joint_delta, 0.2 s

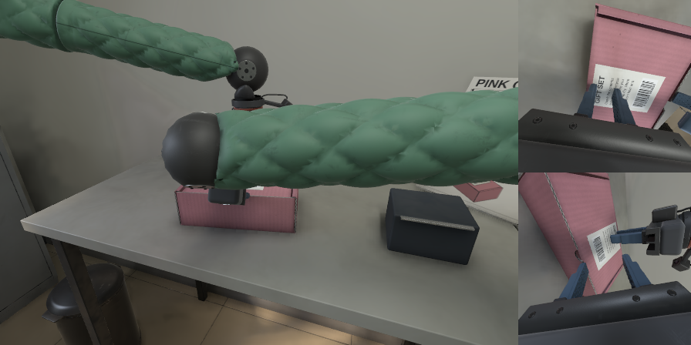R joints 74 40 -98 133 9 -88 4, 666 -49 116, 85 7 -52, 52 5 85, 60. L joints 94 23 -106 95 92 -75 -14, 779 -24 93, 0 0 -100, -100 -8 0, 28. Torso joints 660. Base. Camera 225 -213 321, 88 27 -39, 28 -96 -3

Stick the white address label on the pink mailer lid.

R500501500502501499500500 L500499502501503498500500 B500500500
